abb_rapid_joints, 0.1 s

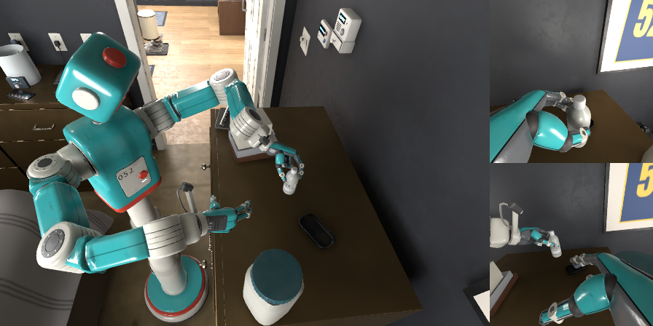R joints 93 23 -66 68 -62 56 -145, 403 48 220, -40 78 -49, 89 45 0, 63, tips 10 -7 81, 16 69 82, 4 70 83, -7 27 43, -14 25 39. L joints 126 54 -110 98 -120 61 -53, 462 198 212, 64 -43 -63, -57 -82 -1, 24, tips 10 -14 82, 16 -48 83, 4 -48 83, -6 -26 38, -14 -26 34. Torso joints 630. Camera 601 -183 691, -39 53 -75, 78 63 5
T_ROB_R: MoveAbsJ [92.8,22.7,-65.7,67.9,-62.1,56.4,-144.6], vmax, fine, tool0;
T_ROB_R: g_MoveTo 63.4;
T_ROB_R: Set_thumb [9.7,-7.3,81.4];
T_ROB_R: Set_index [15.6,69.4,82.1];
T_ROB_R: Set_middle [3.7,70.2,82.9];
T_ROB_R: Set_ring [-6.8,26.7,43.3];
T_ROB_R: Set_little [-13.7,25.5,39.3];
T_ROB_L: MoveAbsJ [125.8,53.7,-110.2,98.2,-120.3,61.0,-53.1], vmax, fine, tool0;
T_ROB_L: g_MoveTo 23.8;
T_ROB_L: Set_thumb [9.9,-14.4,82.0];
T_ROB_L: Set_index [15.9,-47.9,82.8];
T_ROB_L: Set_middle [3.9,-48.3,82.6];
T_ROB_L: Set_ring [-6.5,-26.0,37.7];
T_ROB_L: Set_little [-14.0,-26.1,34.3];
Set_torso [630.1];

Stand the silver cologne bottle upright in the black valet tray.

T_ROB_R: MoveAbsJ [92.9,22.8,-65.8,68.3,-62.3,56.2,-144.3], vmax, fine, tool0;
T_ROB_R: Set_thumb [9.7,-7.4,81.4];
T_ROB_R: Set_index [15.5,69.6,82.8];
T_ROB_R: Set_middle [3.6,70.4,82.9];
T_ROB_R: Set_ring [-6.9,26.2,43.2];
T_ROB_R: Set_little [-13.4,25.5,39.4];
T_ROB_L: MoveAbsJ [118.7,43.7,-112.1,85.9,-128.4,64.8,-39.9], vmax, fine, tool0;
T_ROB_L: g_MoveTo 8.9;
T_ROB_L: Set_thumb [11.6,-30.6,77.5];
T_ROB_L: Set_index [14.8,-39.4,81.4];
T_ROB_L: Set_middle [3.7,-41.2,80.5];
T_ROB_L: Set_ring [-6.6,-26.2,37.7];
T_ROB_L: Set_little [-13.8,-26.1,34.2];
